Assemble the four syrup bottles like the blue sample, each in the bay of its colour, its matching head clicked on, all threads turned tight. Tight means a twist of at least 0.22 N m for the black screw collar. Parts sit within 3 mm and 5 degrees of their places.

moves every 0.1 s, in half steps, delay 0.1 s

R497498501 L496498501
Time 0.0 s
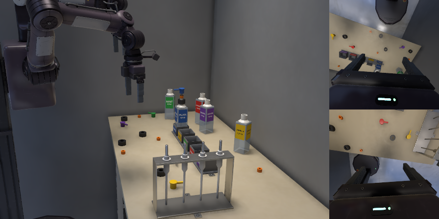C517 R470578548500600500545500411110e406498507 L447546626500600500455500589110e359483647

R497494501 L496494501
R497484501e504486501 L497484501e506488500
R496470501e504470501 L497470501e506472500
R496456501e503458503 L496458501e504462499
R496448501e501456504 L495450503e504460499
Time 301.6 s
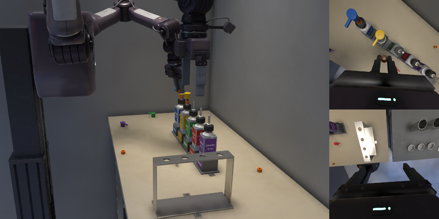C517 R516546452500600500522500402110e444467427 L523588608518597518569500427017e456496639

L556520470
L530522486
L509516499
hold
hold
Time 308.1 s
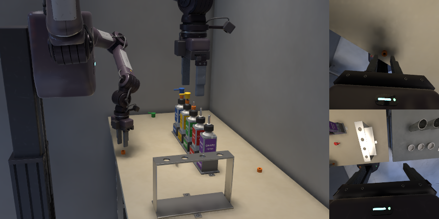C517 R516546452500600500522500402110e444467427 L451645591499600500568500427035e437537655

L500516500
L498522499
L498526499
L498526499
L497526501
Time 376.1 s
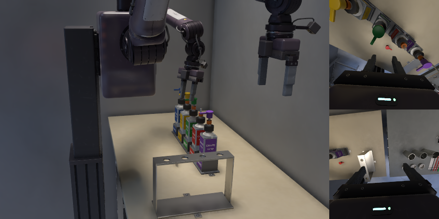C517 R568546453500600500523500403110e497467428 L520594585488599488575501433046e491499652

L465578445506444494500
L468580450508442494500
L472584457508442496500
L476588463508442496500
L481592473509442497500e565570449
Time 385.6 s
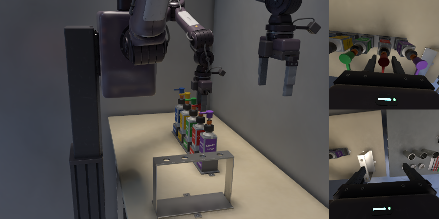C517 R568546453500600500523500403110e497467428 L537598579499600500523500403044e508496639

hold
L497492501
L497478501
L494456498
L493436496
L483434480
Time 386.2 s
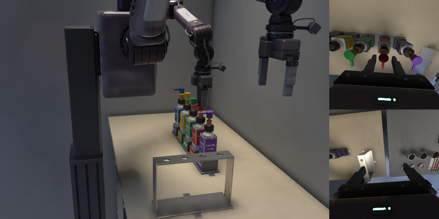C517 R568546453500600500523500403110e497467428 L537589579499600500523500403044e505492639

L469446452e505470477
L459462430e521470461
L452476420e533478450
L450488415e542486442
L448498414e545492432
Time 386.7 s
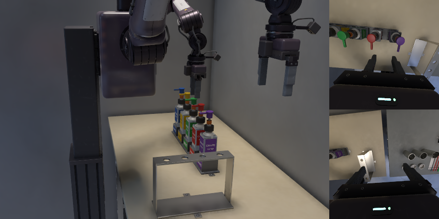C517 R568546453500600500523500403110e497467428 L526580560499600500523501403044e510485628

L453510424e545500432
L462526442e542512442
L474534462e532518458
L488532486e520518477
L496522499
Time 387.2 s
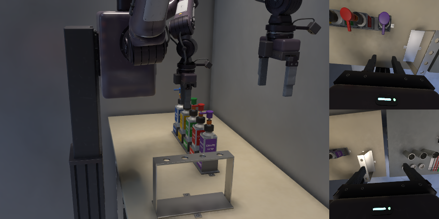C517 R568546453500600500523500403110e497467428 L518586546499600500523501403044e520487614

hold
hold
hold
hold
hold
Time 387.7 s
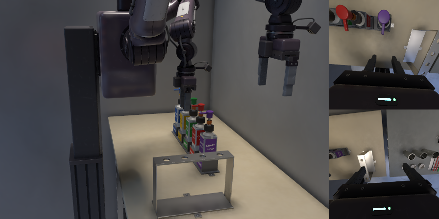C517 R568546453500600500523500403110e497467428 L518588546499600500523500403044e520488614

hold
hold
hold
hold
hold
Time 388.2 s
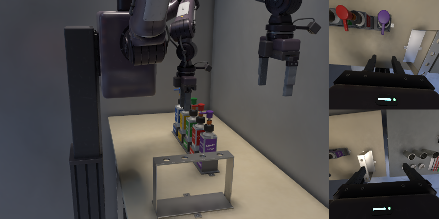C517 R568546453500600500523500403110e497467428 L518588546499600500523500403044e520488614

hold
hold
hold
hold
hold
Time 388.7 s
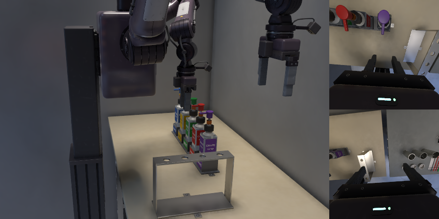C517 R568546453500600500523500403110e497467428 L518587546499600500523500403044e520488614

done
